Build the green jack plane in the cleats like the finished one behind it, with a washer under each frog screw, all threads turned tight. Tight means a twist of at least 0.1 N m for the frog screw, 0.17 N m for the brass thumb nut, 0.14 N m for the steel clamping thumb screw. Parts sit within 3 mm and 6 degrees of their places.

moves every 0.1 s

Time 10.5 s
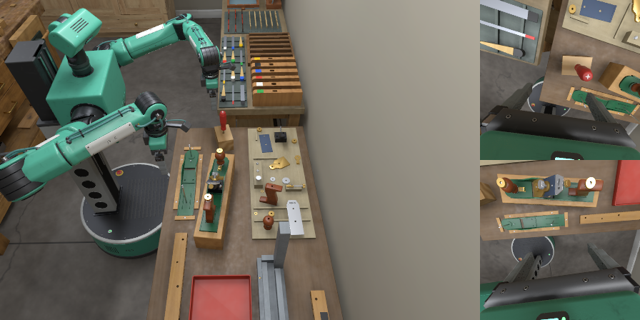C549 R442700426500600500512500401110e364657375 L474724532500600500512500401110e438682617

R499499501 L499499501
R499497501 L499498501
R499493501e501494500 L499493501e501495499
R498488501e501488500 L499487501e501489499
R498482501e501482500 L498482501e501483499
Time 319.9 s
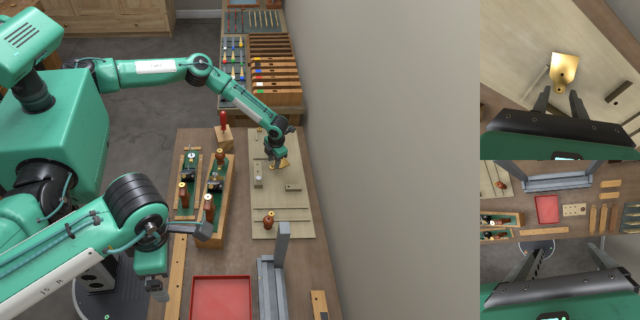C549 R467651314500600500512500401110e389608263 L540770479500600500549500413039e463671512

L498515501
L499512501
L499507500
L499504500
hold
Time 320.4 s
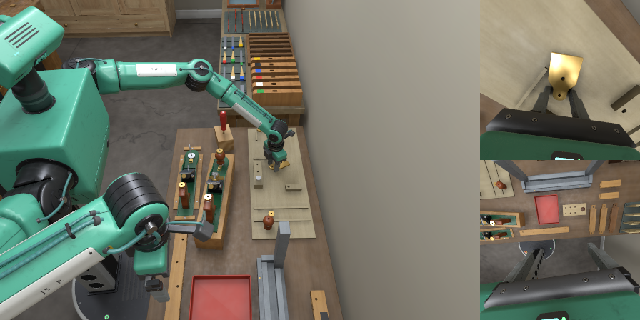C549 R467651314500600500512500401110e389608263 L540775479500600500549500413039e463676510

hold
L499499501500500500469
hold
hold
hold
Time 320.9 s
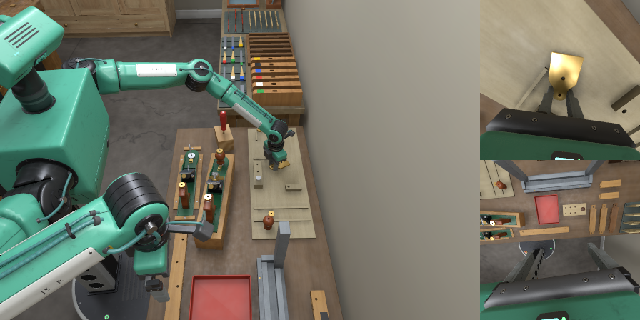C549 R467651315500600500512500401110e389608263 L540775479500600500549500413026e463676510

L498497501
L498487501
L496475501499498500500
L485463502496493500500e493471527
L472455503492489501500e486465541
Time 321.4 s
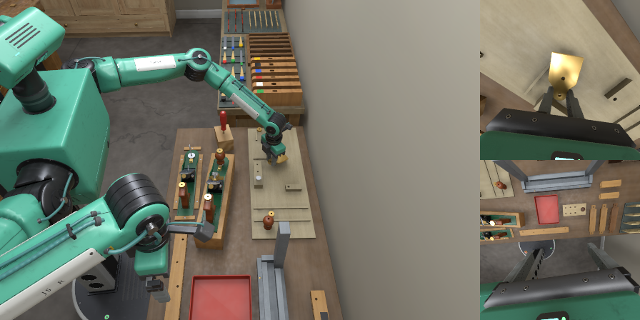C549 R467651314500600501512501401110e389608263 L536764479500600496555497417026e462669517

L465453504489486501500
L461458504488485502500
L456466505488483504500
L452476505487482506500e466489543
L447486505486482507500e463496541
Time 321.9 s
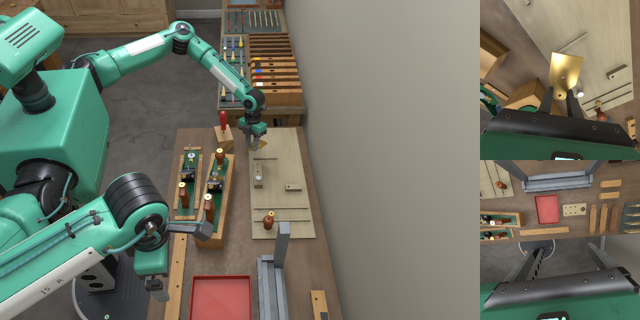C549 R467651315500600500512500401110e389609263 L513746481498596473578485439026e446656543

L444493505485482508500e457502541
L442496506485481508500e454505539
L442497506485481508500e449508537
L442497506485481509500e446509534
L442497506485481509500e445508529
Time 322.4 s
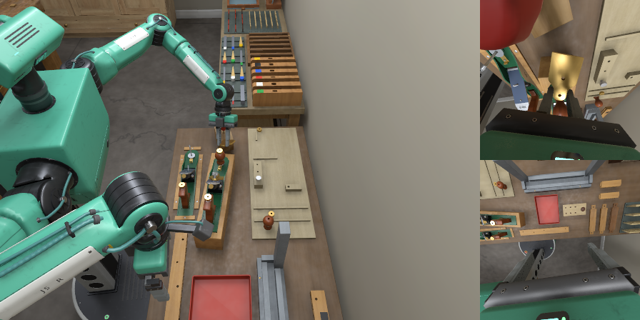C549 R467651315500600500512500401110e389608263 L483745484499585447596486475026e420658563

L442497506485482511500e444508525
L444498504485484512500e447506520
L455506496488487510500
L467515487492491507500
L483522479496496504500
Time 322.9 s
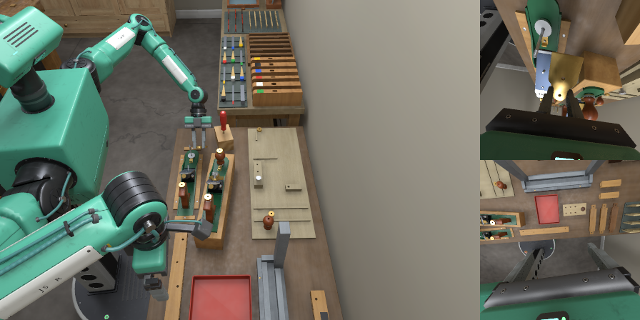C549 R467651315500600500512500401110e390608263 L459749482501572430600499500026e397662572

L494524475498498502500
L499519480
L499511487
L498504495
hold
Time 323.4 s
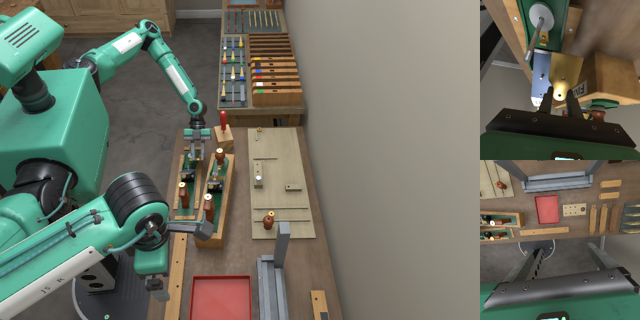C549 R467651315500600500512500401110e390608263 L459757474501571429600500501026e405667569

hold
L500499500
hold
hold
hold
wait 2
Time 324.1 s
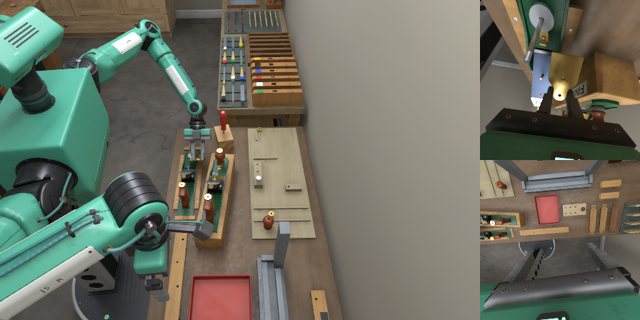C549 R467651315500600500512500401110e389608263 L459757474501571429600500501026e405667569

L489497496
L479495491
L474494488e495495502
L475495488e499495500
L484499490
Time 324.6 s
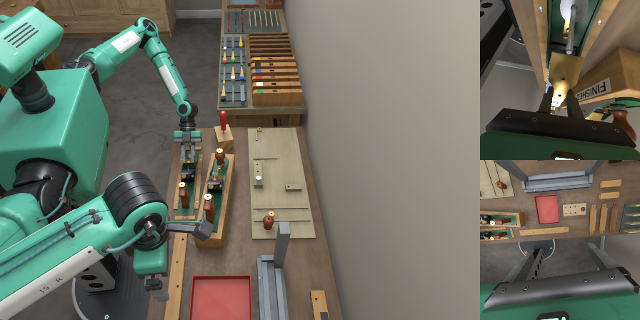C549 R467651315500600500512500401110e389608263 L448755469501571429600500501026e403665570

L493503492500501500500
hold
L499500499
hold
hold
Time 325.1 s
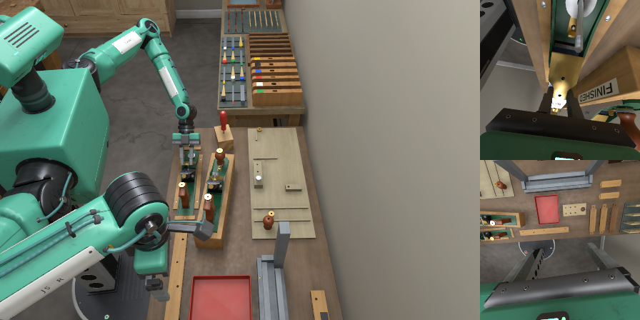C549 R467651315500600500512500401110e390608263 L448756467500571430600500501026e404666570

L499499499
L499501498
L499502497
L499501498
L499500499
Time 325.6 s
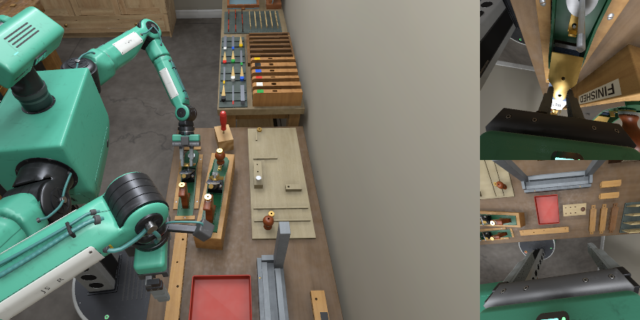C549 R467651315500600500512500401110e390608263 L448757466500571430600500500026e405666569

hold
hold
L499502496
L499506493
L500506493
L500504495
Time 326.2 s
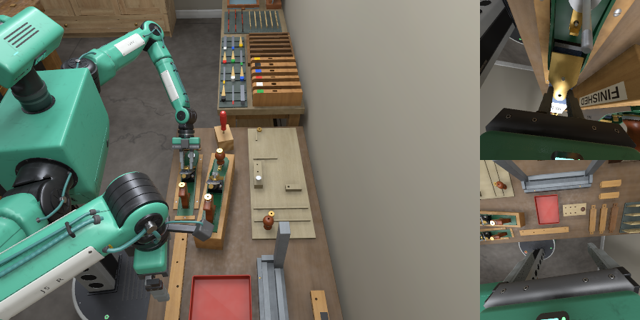C549 R467651315500600500512500401110e390608263 L448760464500571429600500501026e408668568

L499503496
L498502497
hold
hold
L499500500500500500510
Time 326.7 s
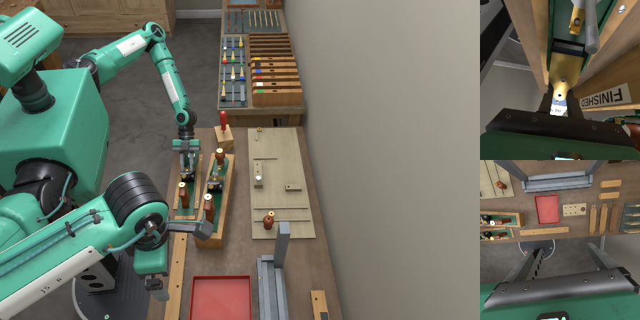C549 R467651315500600500512500401110e390608263 L448761463500571429600500501026e410669567

L499500500500500500509
hold
hold
L500495504
L501487513501501499500
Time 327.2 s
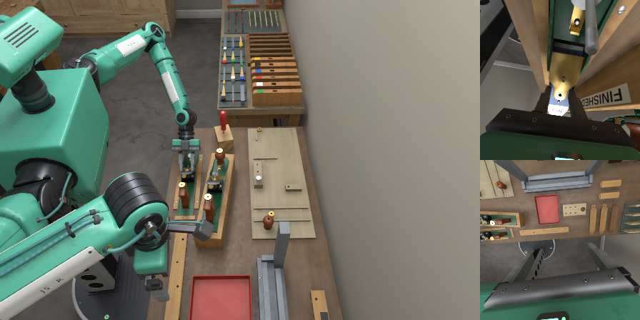C549 R467651315500600500512500401110e390608263 L448760463500571429600500501035e409668568

L509478522503504497500
L522471529507509494500
L533468533509512492500
L537468534510514490500e502481500
L537469533511514490503e504480500
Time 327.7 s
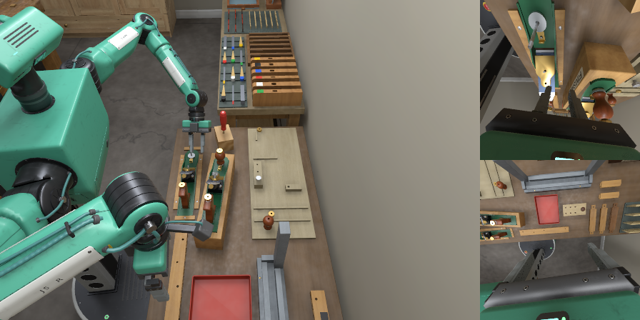C549 R467651315500600500512500401110e390608263 L461746479498579439598489483035e403659571

L538467534511514490500e507483497
L538467534511514490500e508485497
L537468534511514491500e512485495
L539474535511515491500e515487494
L541484537512516491500e521491491
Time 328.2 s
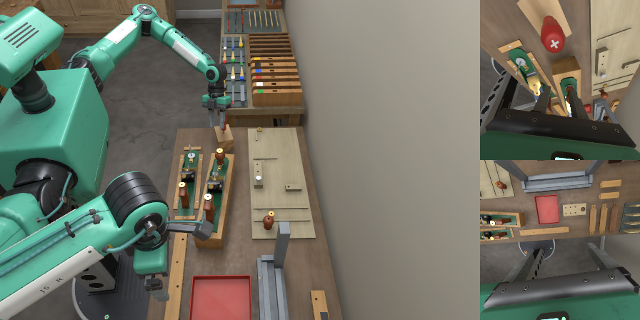C549 R467651315500600500512500401110e390608263 L482729497499590457587479455038e408651569

L541500537512516493500e527494488
L541516536511517495500
L539528535511517496500
L537533535511517496500
L537534535511516496500
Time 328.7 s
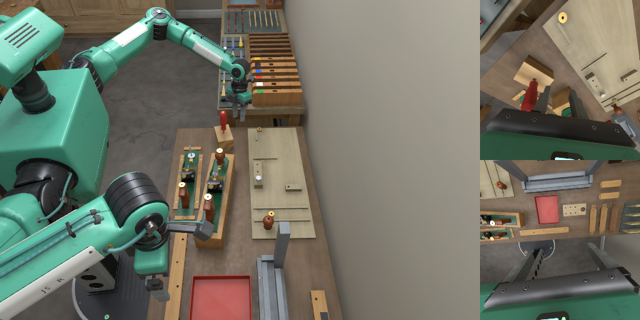C549 R467651315500600500512500401110e389608263 L504737517497597477565484426038e423652561

L537535535512516496500e535513477
Re501498501 L537535535512517496500e536515473
L538534535511517496500e536519471
L532535529509514497500e528524473
L520536519507509498500e521525477
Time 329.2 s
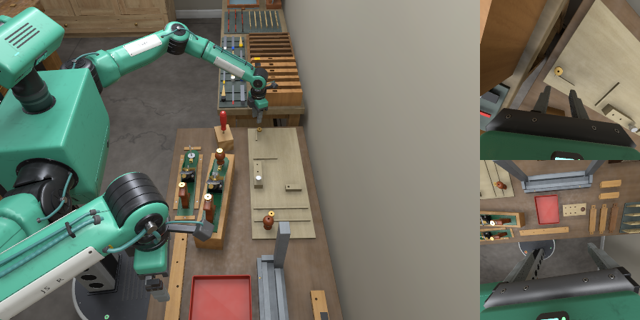C549 R467651315500600500512500401110e389608263 L524755535499600496540497408038e441661548

L509533510504505498500
L502524503
L499515500
hold
hold
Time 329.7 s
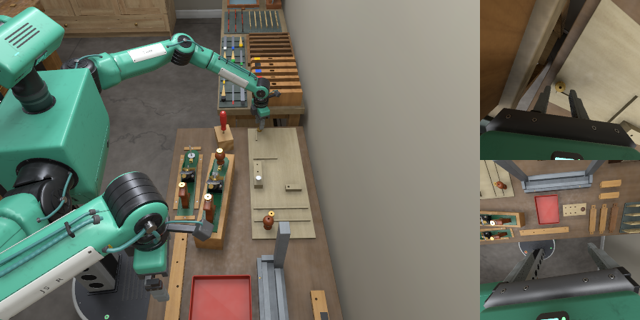C549 R467651315500600500512500401110e389608263 L527766538500600500536500407038e444669544

hold
hold
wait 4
L499507500
L499513499
L498515499
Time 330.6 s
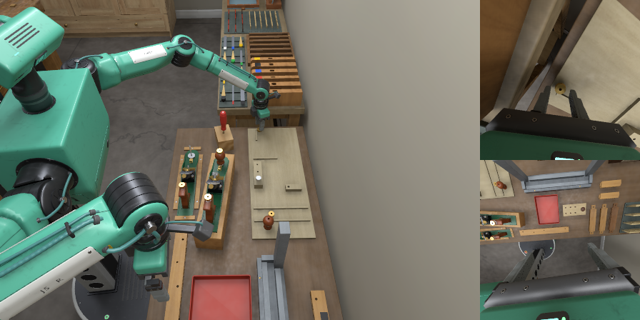C549 R467651315500600500512500401110e389608263 L527769538500600500536500407038e445671543

L498513500501500501500
L499508500
L499504499500500500500
hold
hold
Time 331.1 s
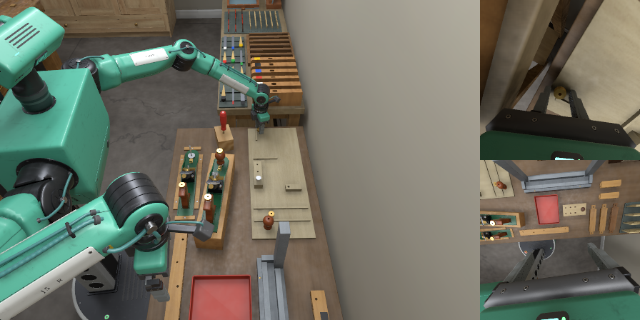C549 R467651315500600500512500401110e389608263 L527774538499600500536501407038e445674541

L499499501
hold
L499499500500500500479
hold
hold
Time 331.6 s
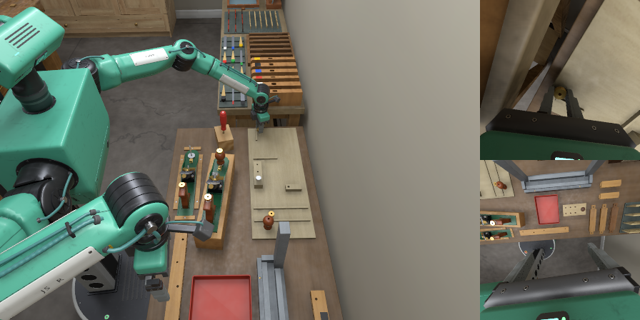C549 R467651315500600500512500401110e389608263 L527774538499600500536501407024e445674541

hold
L499497500
L498487499
L495475497499502499504e495483510
L485465489495506498500e486476521
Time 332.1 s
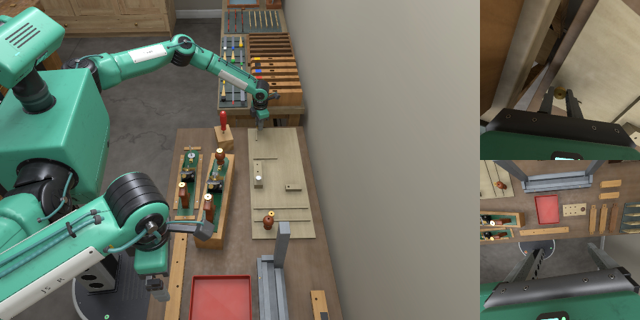C549 R467651315500600500512500401110e389608263 L526767536500600499534499406024e444670544

L475460480492511498500e475473528
L468457476491514498500
L466456474490515498500
L466456473489515498500
L466458473489515498500
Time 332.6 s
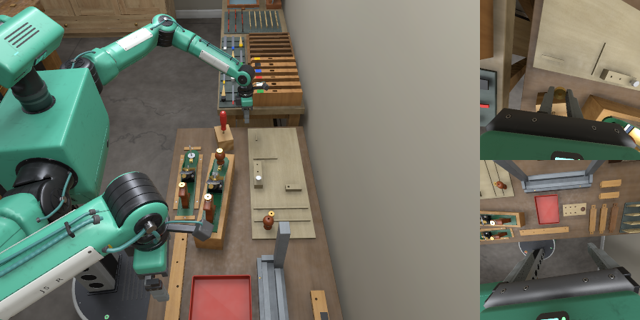C549 R467651315500600500512500401110e389608263 L509744523503598482508482402024e427657559

L466457474489515498500e470487517
L465457473489515497500e470488516
L463461472489516497500e471492514
L462469471489516497500
L460488469488516495500
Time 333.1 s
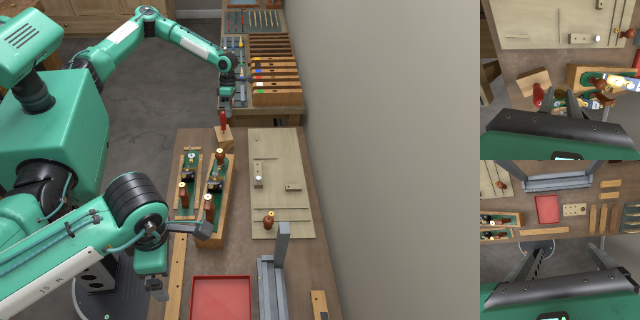C549 R467651315500600500512500401110e389608264 L490725508501593462479463409024e410652568

L459509468488516493500
L460524469488515491500
L461531470488514491500e481514506
L462534471489513491500
L462535471489513491500
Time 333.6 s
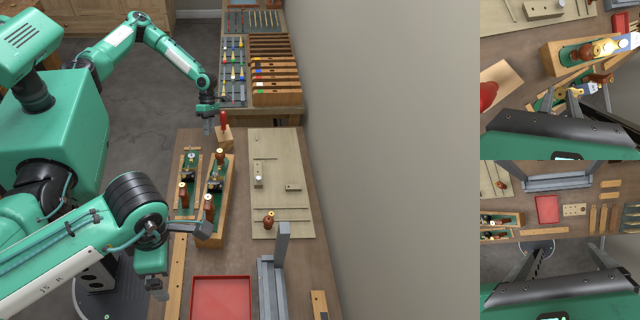C549 R467651315500600500512500401110e389608264 L469740492503583444450452428024e398659572

L462534471489513491500
L463533472489513491500
L467528476491511492500
L473524480493509493500
L484518484496505496500e507509497
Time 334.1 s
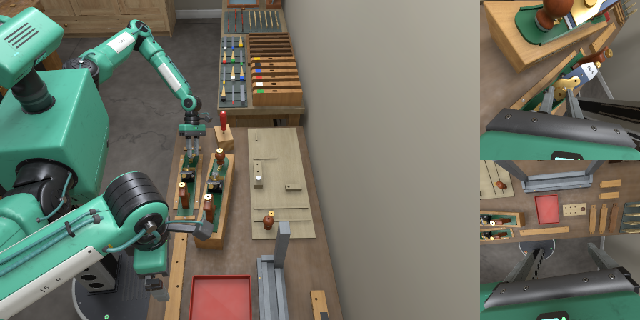C549 R467651315500600500512500401110e389608264 L452757478501572430430451449024e394669572

L493511488498502499500
L498505494
hold
hold
hold
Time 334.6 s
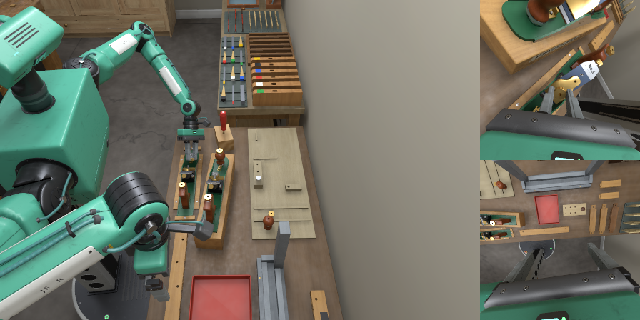C549 R467651315500600500512500401110e389608264 L451759476500571430429451450024e397670572

hold
L500499500
hold
hold
hold
L492501498
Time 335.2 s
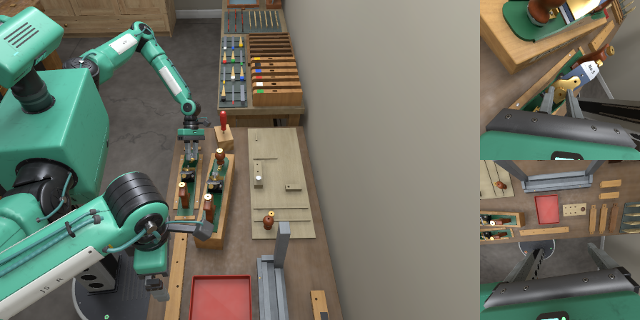C549 R467651315500600500512500401110e389608264 L451759476500571430429451450024e397670572

L487504496
L489505495
L495505495
L498503496
hold
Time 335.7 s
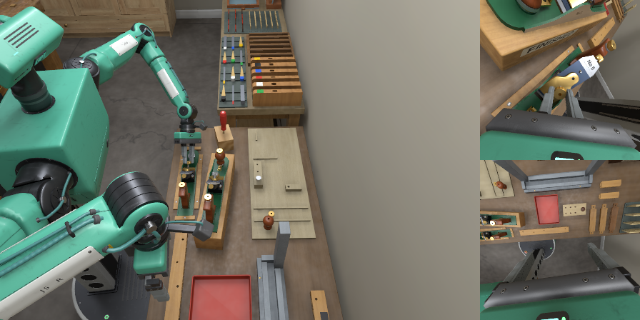C549 R467651315500600500512500401110e389608264 L448761474500571430429451450024e397671571

hold
hold
L499500499
L500501498
L500501498
L499501498
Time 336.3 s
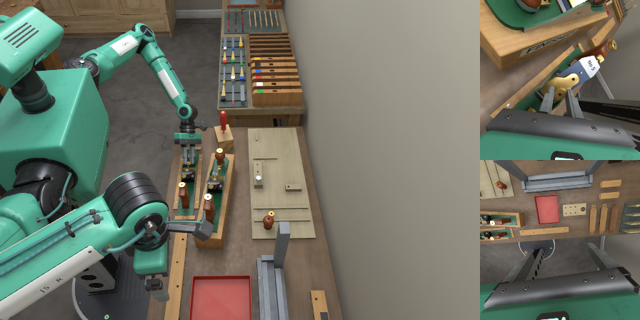C549 R467651315500600500512500401110e389608264 L448762473500571430429450450024e398672571

L499501498
hold
hold
hold
L499502498
L499504496500503497500
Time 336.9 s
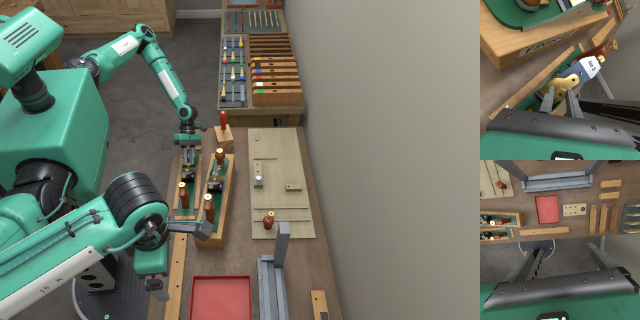C549 R467651315500600500512500401110e389608264 L448763472500571430429451450024e398672571

L499503496500517484500
L500500499501531469500e500504499
L500499500500537463500
L500499501500538462500
L500499501500538461500
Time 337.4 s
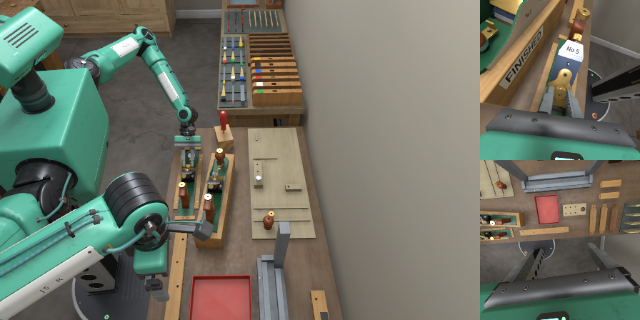C549 R467651315500600500512500401110e389608264 L448764471500572430400497497024e398675570

L500499501500539461500e497503500
L500499501500539461500
L500499500500536464500
L500499500500522478500
L500499501500508492500
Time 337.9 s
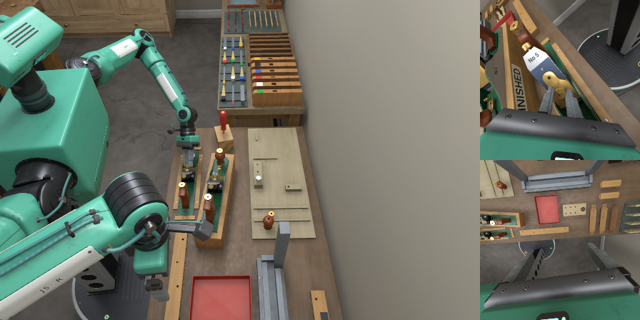C549 R467651315500600500512500401110e389608264 L448764471500572430433552553024e396677570

hold
L500499501500500500500
hold
hold
L500499500500483516510
L500499500500466533508e507495499
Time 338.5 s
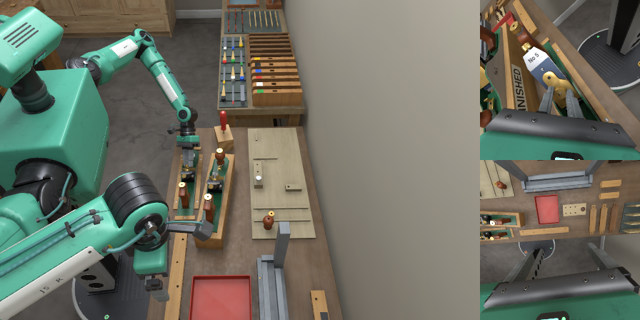C549 R467651315500600500512500401110e389608264 L448764471500572430425547547034e396677570

L499499500500460540500
L499499500500459540500
L499500500500459540500
L499499500500459540500e507494499
L499499500500460539500
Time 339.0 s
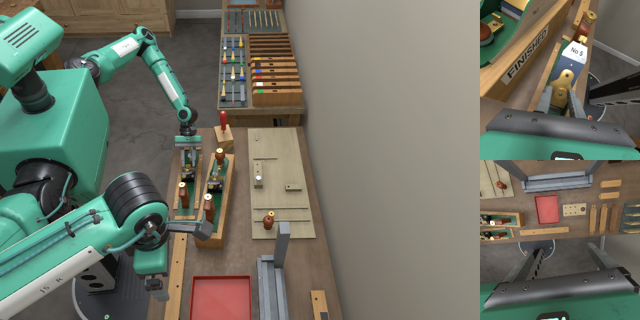C549 R467651315500600500512500401110e389608264 L448764471501572430406477476032e399674570

L499499500500463537500
L499500500500477523500
L500499500500494506487
L499499500500516485500
L499500500500532468500e499504499
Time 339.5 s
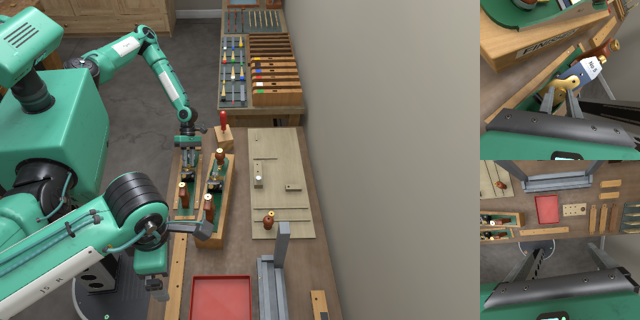C549 R467651315500600500512500401110e389608264 L448764471500572430423455454024e399674570

L499500501500539461500
L499500501500541460495
L500500501500541460500
L500500501500540460500e497504500
L500500501500540459500
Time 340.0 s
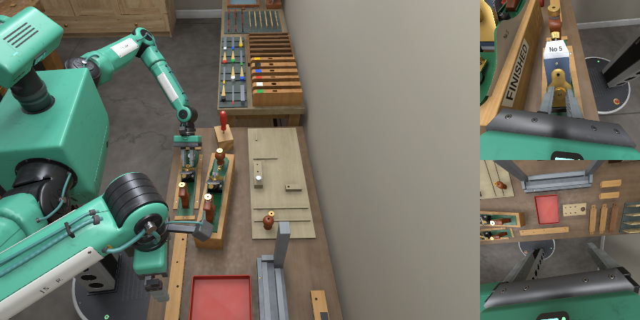C549 R467651315500600500512500401110e389608264 L447764471500571430406524525024e397676570

L501500501500537463500
L501500501500524476500
L501500501500506493510
L501500501500484515508
L500499500500468531500e505495500
